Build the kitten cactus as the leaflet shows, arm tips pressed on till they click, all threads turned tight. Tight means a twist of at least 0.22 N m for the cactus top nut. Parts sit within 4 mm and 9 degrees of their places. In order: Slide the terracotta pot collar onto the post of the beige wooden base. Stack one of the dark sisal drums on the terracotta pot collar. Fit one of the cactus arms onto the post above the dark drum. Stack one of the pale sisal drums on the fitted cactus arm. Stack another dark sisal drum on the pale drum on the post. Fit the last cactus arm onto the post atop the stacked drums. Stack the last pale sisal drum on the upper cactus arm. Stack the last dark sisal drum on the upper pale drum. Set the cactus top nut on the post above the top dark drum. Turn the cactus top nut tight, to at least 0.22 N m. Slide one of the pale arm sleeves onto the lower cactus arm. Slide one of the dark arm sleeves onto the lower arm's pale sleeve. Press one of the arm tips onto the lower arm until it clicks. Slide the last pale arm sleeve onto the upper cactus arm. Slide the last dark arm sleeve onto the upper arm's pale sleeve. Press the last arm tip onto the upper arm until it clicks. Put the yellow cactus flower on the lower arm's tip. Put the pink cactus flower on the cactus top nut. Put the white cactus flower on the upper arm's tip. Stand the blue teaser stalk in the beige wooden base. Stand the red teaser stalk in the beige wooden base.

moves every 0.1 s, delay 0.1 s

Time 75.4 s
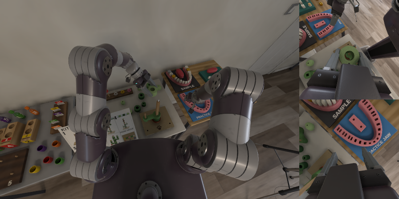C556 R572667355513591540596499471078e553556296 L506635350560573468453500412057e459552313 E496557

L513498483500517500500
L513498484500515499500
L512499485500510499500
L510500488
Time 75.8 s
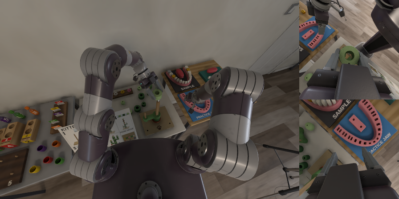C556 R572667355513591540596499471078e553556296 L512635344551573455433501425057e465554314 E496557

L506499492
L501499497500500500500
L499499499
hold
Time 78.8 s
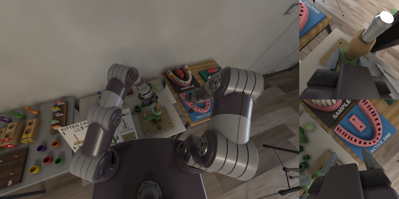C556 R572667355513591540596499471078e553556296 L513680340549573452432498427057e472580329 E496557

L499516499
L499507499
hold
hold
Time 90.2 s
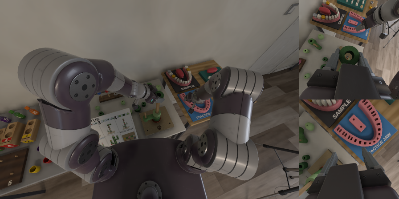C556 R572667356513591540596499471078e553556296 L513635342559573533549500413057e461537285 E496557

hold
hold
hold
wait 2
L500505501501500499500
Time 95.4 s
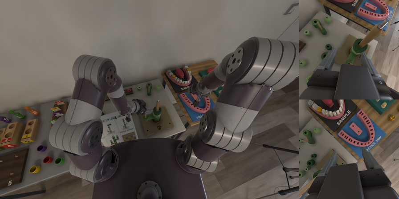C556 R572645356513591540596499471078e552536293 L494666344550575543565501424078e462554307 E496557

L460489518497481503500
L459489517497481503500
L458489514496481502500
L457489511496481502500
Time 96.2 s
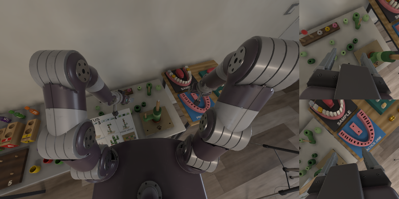C556 R572645356513591540596499471078e552536293 L459657356518583553595500469078e449545299 E496557

L458488497496481501500
L458488495496481501500
L458488492496481501500
L459488490496481500500
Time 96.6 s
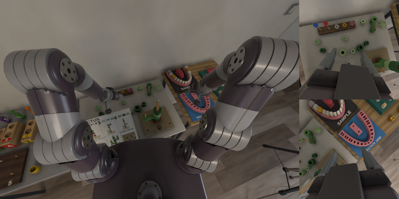C556 R572645356513591540596499471078e552536293 L441653355502586551600500496078e444541294 E496557

L460488488496481500500
L460488486496481500500
L461488486497482499500
L463488486497483499500
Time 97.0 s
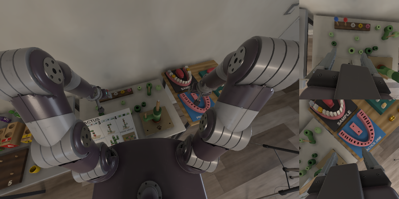C556 R572645356513591540596499471078e553536293 L424649350489589544597500523078e441538289 E496557

L468489487497487499500
R500499499 L476491490498493500500
L486495494
hold
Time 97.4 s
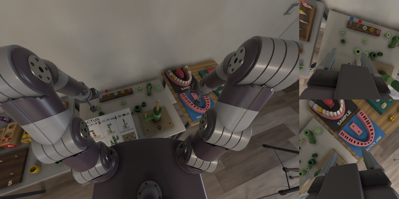C556 R572645356513591540596499471078e553536293 L412645345482591538591500541078e438536286 E496557

R500499499 L498498499
hold
hold
B500500501
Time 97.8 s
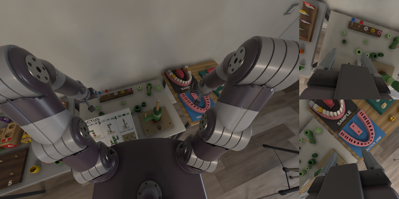C556 R572645356513591540596499471078e552536293 L411644345482591538591501541078e438536285 E496557

B502500509
B506500522
B509501536
B512501549
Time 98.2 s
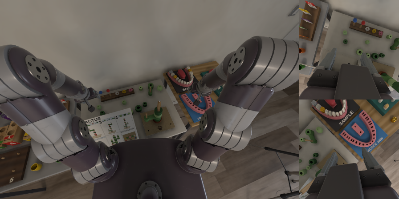C556 R571644356513591540596500471078e552536294 L410644345482591538591501541078e438536286 E496557

B515502559
B517502567
B518502572
B517502572
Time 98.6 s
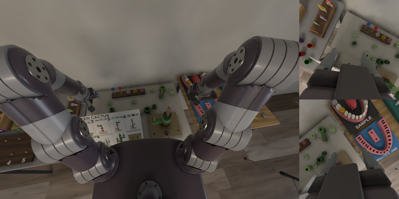C556 R572645356513591540596499471078e552536293 L410644345482591538591501541078e438536286 E496557

B517502570
B516502564
B514502556
B511501545
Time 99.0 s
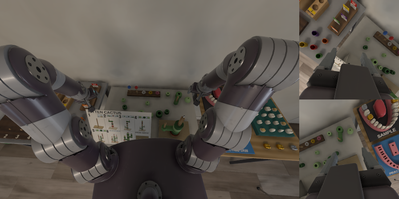C556 R572645356513591540596499471078e553536293 L411645345482591538591501541078e438536285 E496557

B507500532
B504500517
hold
hold
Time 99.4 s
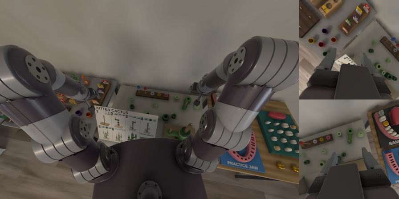C557 R572645355513591540596499471078e553536292 L411645345482591538591501541078e438535285 E496557

hold
hold
E498500
E481500
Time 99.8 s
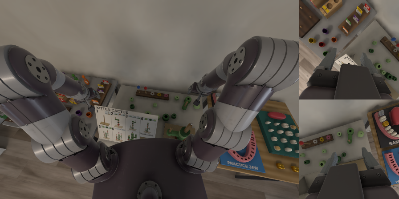C556 R572645356513591540596499471078e552536293 L411644345482591538591501541078e438536286 E496557

E452500
E422500
E407500
E415500
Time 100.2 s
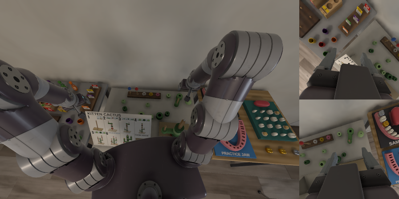C556 R551645366506591542599499487078e542536301 L394644329476591535583501556078e430536275 E486557

E442500
hold
hold
hold
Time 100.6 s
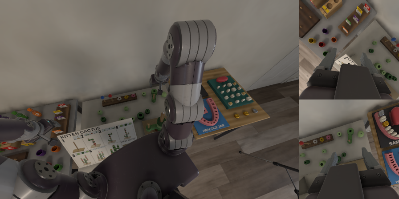C556 R510645375494591542599499516078e520536310 L370644295467591526563501577078e421536253 E470557

hold
hold
hold
L496501490500497500500
L490504480500494500500
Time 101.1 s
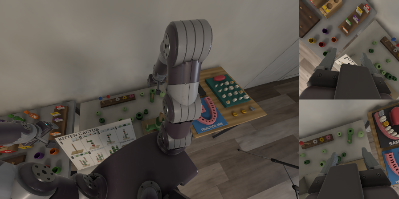C556 R508645375493591541598499518078e519536311 L369645292466591526562501579078e421536252 E469557

L484508470500490500500
Re500500501 L479511462501487500500e489508491
L477515458500485500500
Re500500500 L478518458500486500500e492519486
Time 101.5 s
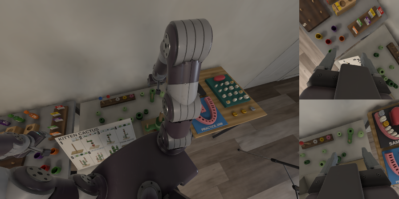C556 R508644375493591541598499518078e519535311 L362649280463591521549500587078e417537250 E469557

Re500500501 L480522462500488501500e496527486
Re500500502 L484527466500489501500e496531488
Re500499502 L489525477e496527492
Re500499502 L494520487499497500500e498522495
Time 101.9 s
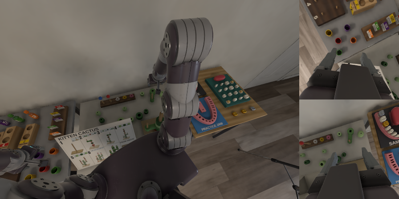C556 R508644375493591541598499518078e519535311 L355660266460591515533499594078e412546246 E469557

L497511494e500512497
Le501504498
hold
hold
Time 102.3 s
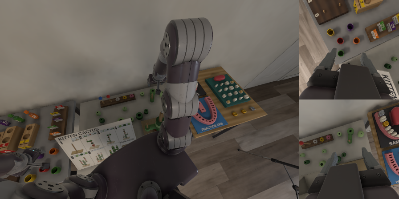C556 R508644375493591541598499518078e519535311 L354664264460591513532500595078e411552245 E469557

hold
R501504499e500505500 L501504499e498504500
R501512499e500513500 L501512499e498512500
R500520499e500520501 L500520499e499520500
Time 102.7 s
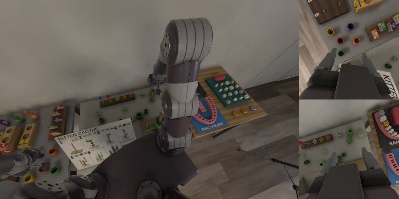C556 R508644375493591542598499518078e519535311 L354664264460591513532500595078e411551245 E469557

R500524500e499523503 L500524500e498524500
R501525500e499523504 L501525500e498524501
R501522499e500521501 L501521500e499522500
R501516499e501519497 L500515499e502518499
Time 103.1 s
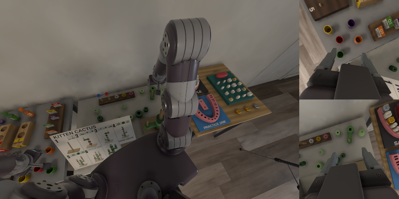C556 R508646375493591541598499518078e519535312 L354666264460591513532500595078e410552245 E469557

R501509499e501514494 L501509499e503512499
hold
hold
hold
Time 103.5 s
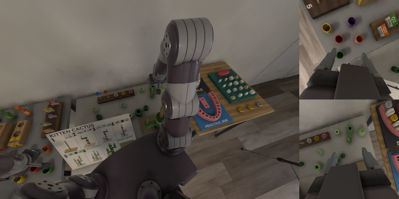C556 R508644375493591542598499518078e519535311 L354664264460591513532500595078e411552245 E469557

hold
R500501501
R500509508498501500500
R500518516495503499500
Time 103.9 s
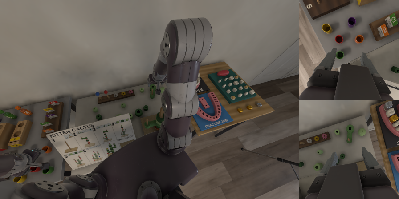C556 R508645376493591541598499518078e519535311 L354664264460591513532500595078e411552245 E469557

R500529526492504499500
R500537532490505499500
R500541535490506499500
R499540534490506499500
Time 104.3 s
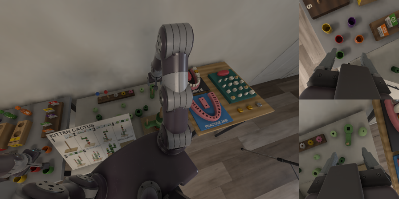C556 R508658388497596529599500511078e517545328 L354664264460591513532500595078e412552245 E469557

R499540534490506500500
R499539534490506500500
R500540533490507500500
R500541532490507500500
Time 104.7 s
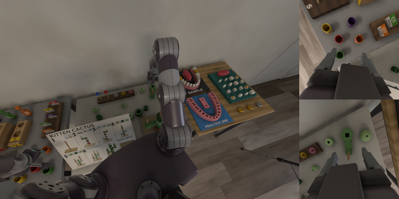C556 R507676403500599513600500502078e515564347 L354664264460591513532500595078e412552245 E469557

R499540528491506501500
R499535522494505501500
R499527514497503500500
R500518507
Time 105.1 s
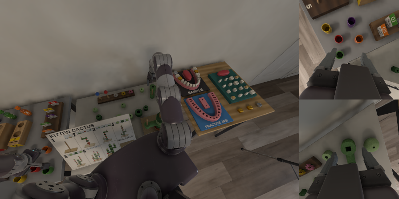C557 R507693413500600500600500493078e515589359 L354664264460591513532500595078e412552244 E469557

R500508503
hold
hold
hold
hold
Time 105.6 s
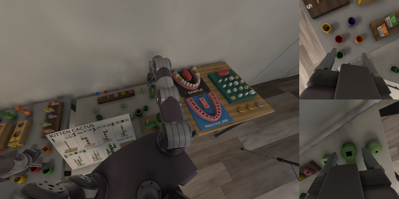C556 R507696415500600500600500493078e514596361 L354664264460591513532500595078e412552244 E469557

R500499499
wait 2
R500500499
R500502498
R499504498
R499505497
R499505497
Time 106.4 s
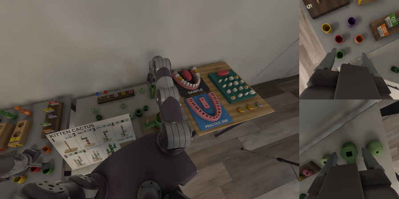C556 R506697415500600500600500493078e514596361 L354664264460591513532500595078e412552244 E469557

R500505498
R500504499
R500504499 L500499499
R500504499
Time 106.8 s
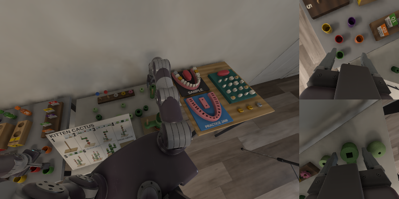C556 R506700414500600500600500493078e514598361 L354664264460591513532500595078e412552244 E469557

R500505499
R501505500
R501505500
R500505499
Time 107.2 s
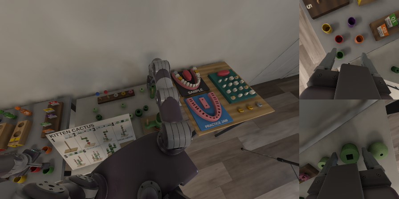C556 R506702414500600500600500493078e514600361 L354664264460591513532500595078e412552244 E469557

R500504499
R500503499
hold
R500500499
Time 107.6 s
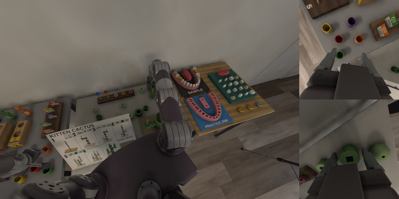C556 R506705414500600500600500493078e514602361 L354664264460591513532500595078e412552244 E469557

R500499499500500501460
R501499499500500501460
R501499499500500500460
R500499499500500499490
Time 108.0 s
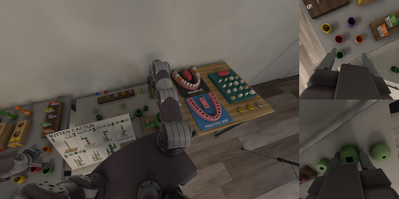C556 R506705414499600500600501493057e514602361 L354664264460591513532500595078e412552244 E469557

R500499500500500500490
R500499500500500500490
hold
hold
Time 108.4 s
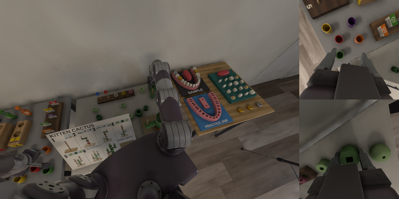C556 R506705414500600500600500493057e514602361 L354664264460591513532500595078e412552244 E469557

hold
hold
R500487498
R498476497500499500500
R493472492500494500500
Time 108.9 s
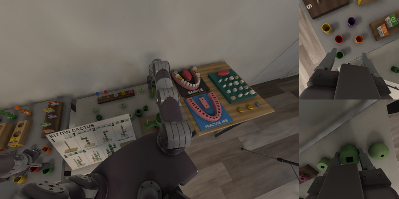C557 R506702414500600500600500493057e514601361 L354664264460591513532500595078e412552244 E469557

R488476487500488500500
R486484484499484500500
R485492484499482500500
R484497483499482500500
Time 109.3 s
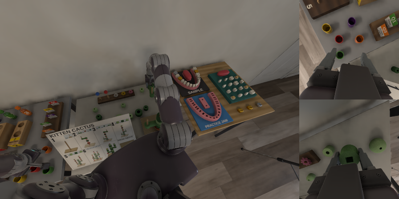C556 R501693409500600500599500512057e511589359 L354664264460591513532500595078e412552244 E469557

R484498484500481500500
R485498484500481500500
R485498483500482500500
R485498483500482500500
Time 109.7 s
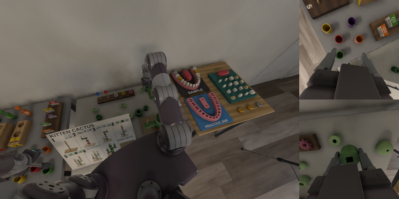C556 R494693402500600500592500540057e507585356 L354664264460591513532500595078e412552244 E469557

R485498484499482500500
R485499484499482500500
R485498485500482500500
R486498485500482500500
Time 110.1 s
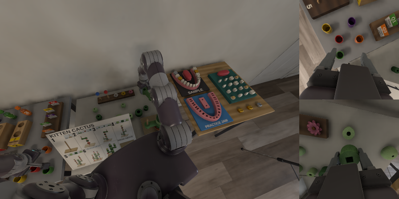C556 R487693395500600500577500563057e502582354 L354664264460591513532500595078e412552244 E469557

R486498484500482500500
R486498484500481500500
R485499484499481500500
R485499485500482500500
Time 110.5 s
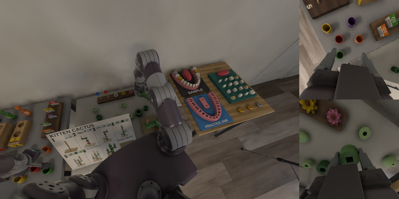C556 R481693389500600500556500583057e498579351 L354664264460591513532500595078e412552244 E469557

R485499484500482500500
R486499484500482500500
R486499485500482500500
R486500485499481500500
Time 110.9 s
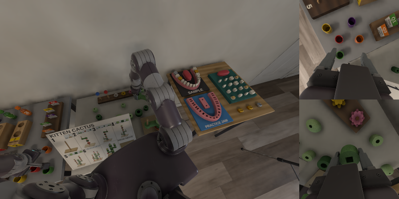C556 R474693382500600500532500595057e493577348 L354664264460591513532500595078e412552244 E469557

R486501485499481500500
R486502485500482500500
R486502485500482500500
R487503485500482500500
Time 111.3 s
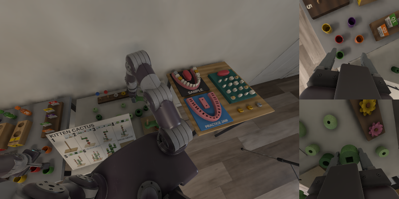C556 R468694376500600500504500600057e488577345 L354664264460591513532500595078e412552244 E469557

R487504485500482500500
R488506487500483500500
R489508489500485500500
R492511491500491500500
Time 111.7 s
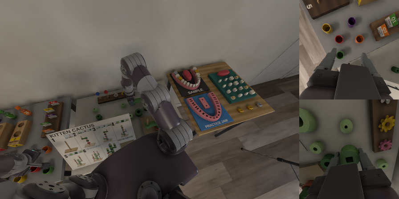C556 R462696370501600500477500597057e483578343 L354664264460591513532500595078e412552245 E469557

R496511494500497500500
R498507497
hold
hold
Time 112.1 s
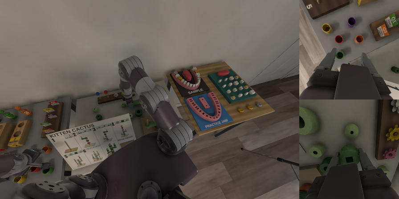C556 R460700368501600500472500596057e480581342 L354664264460591513532500595078e412552244 E469557

hold
R501500499
R501502499
R501504500
R501505500
R501505500
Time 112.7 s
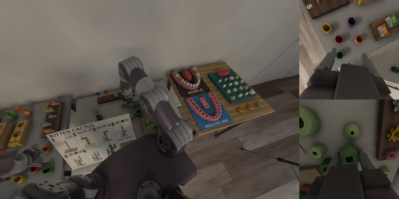C556 R460702368501600500472501596057e480582343 L354664264460591513532500595078e412552245 E469557

R501504500
R501504500
R501505499
R501505499
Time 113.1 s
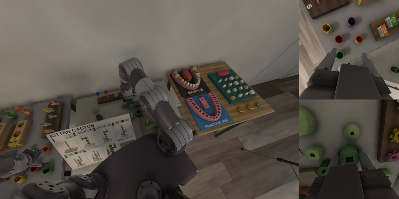C556 R460704368501600500472501596057e480584343 L354664264460591513532500595078e412552244 E469557

R501499500
hold
R500499500
hold
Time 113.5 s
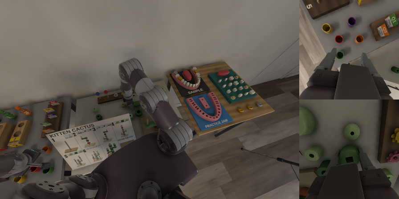C556 R460705368501600499472501596057e480585343 L354664264460591513532500595078e412552245 E469557

hold
hold
R501499499500500500521
hold
hold
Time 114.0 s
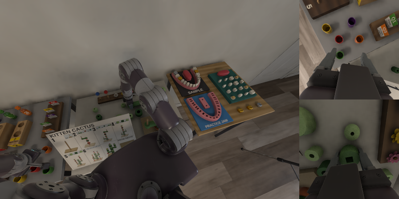C556 R460705368501600500472501596065e480585343 L354664264460591513532500595078e412552244 E469557

hold
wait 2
R501486500
R501473500500501501500
R504467500500505502500
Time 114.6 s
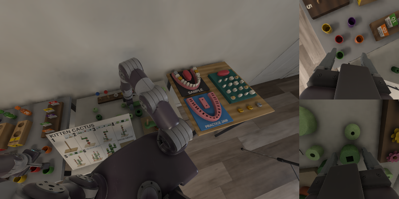C556 R460702368501600500472500596078e480583343 L354664264460591513532500595078e412552244 E469557

R508467501499509502500
R511475503499513503500
R513483504499517504500
R514489504500519505500
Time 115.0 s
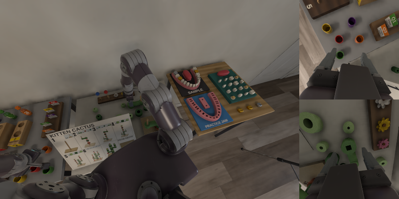C556 R463690369497600500485500599078e485572341 L354664264460591513532500595078e412552245 E469557

R515491505500519505500
R516492504500518504500
R516493504500518504500
R517493504501519505500
